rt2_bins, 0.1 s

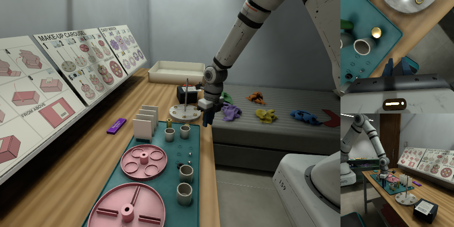R 333 -367 70, 0 -1 -100, -77 -64 0, 23. Camera 469 288 483, 5 -87 -50, -100 -7 2

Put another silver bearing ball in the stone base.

0 135 145 126 128 128 128 202
